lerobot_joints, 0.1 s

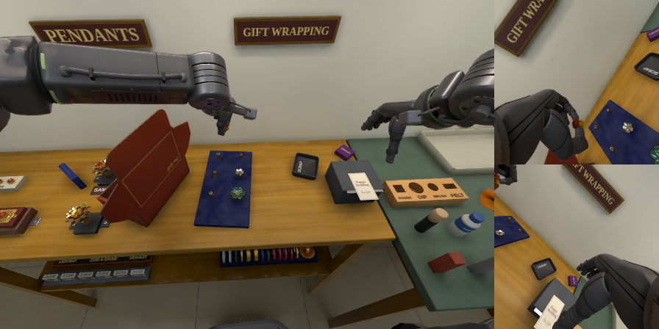R joints 143 84 -128 132 -104 72 -131, 435 -313 257, 0 0 -100, 100 0 0, 81, tips 13 -10 103, 18 89 104, 3 90 105, -11 90 102, -24 88 86. L joints 111 21 -109 100 69 -66 68, 554 8 217, 4 13 -99, -96 28 -1, 5, tips 14 -26 91, 16 -49 92, 5 -36 58, -8 -35 51, -18 -34 46. Torso joints 748. Base. Camera 131 -9 565, 65 -6 -76, -9 -100 0
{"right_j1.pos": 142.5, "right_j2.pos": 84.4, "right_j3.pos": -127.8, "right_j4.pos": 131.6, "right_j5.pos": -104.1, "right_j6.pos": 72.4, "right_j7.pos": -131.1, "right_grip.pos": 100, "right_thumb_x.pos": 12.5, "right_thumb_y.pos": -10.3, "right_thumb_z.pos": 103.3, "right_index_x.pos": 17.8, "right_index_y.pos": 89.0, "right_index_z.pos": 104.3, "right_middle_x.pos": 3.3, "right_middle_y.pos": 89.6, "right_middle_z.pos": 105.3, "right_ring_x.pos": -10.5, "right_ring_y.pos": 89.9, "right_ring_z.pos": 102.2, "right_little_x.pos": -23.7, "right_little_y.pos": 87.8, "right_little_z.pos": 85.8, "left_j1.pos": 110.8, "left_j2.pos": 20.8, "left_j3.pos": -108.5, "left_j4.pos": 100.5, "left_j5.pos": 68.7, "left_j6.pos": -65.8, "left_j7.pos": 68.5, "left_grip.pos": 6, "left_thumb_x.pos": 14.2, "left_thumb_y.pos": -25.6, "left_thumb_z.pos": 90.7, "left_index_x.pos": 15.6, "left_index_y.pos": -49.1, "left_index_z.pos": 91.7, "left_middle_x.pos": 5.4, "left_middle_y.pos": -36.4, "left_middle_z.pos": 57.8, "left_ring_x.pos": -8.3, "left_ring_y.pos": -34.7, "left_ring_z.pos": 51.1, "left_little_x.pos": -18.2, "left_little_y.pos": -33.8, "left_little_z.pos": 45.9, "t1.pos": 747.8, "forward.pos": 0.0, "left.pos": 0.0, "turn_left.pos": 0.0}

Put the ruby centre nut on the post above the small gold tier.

{"right_j1.pos": 142.6, "right_j2.pos": 84.4, "right_j3.pos": -127.8, "right_j4.pos": 131.7, "right_j5.pos": -104.1, "right_j6.pos": 72.4, "right_j7.pos": -131.0, "right_grip.pos": 100, "right_thumb_x.pos": 12.5, "right_thumb_y.pos": -10.3, "right_thumb_z.pos": 103.3, "right_index_x.pos": 17.8, "right_index_y.pos": 89.0, "right_index_z.pos": 104.3, "right_middle_x.pos": 3.3, "right_middle_y.pos": 89.6, "right_middle_z.pos": 105.3, "right_ring_x.pos": -10.6, "right_ring_y.pos": 89.9, "right_ring_z.pos": 102.2, "right_little_x.pos": -23.7, "right_little_y.pos": 87.8, "right_little_z.pos": 85.8, "left_j1.pos": 118.7, "left_j2.pos": 25.7, "left_j3.pos": -105.9, "left_j4.pos": 103.6, "left_j5.pos": 77.6, "left_j6.pos": -70.0, "left_j7.pos": 64.3, "left_grip.pos": 0, "left_thumb_x.pos": 14.5, "left_thumb_y.pos": -28.6, "left_thumb_z.pos": 89.7, "left_index_x.pos": 16.0, "left_index_y.pos": -46.4, "left_index_z.pos": 90.3, "left_middle_x.pos": 5.3, "left_middle_y.pos": -36.4, "left_middle_z.pos": 57.7, "left_ring_x.pos": -8.4, "left_ring_y.pos": -33.9, "left_ring_z.pos": 51.9, "left_little_x.pos": -18.1, "left_little_y.pos": -33.9, "left_little_z.pos": 45.8, "t1.pos": 747.7, "forward.pos": 0.0, "left.pos": 0.0, "turn_left.pos": 0.0}
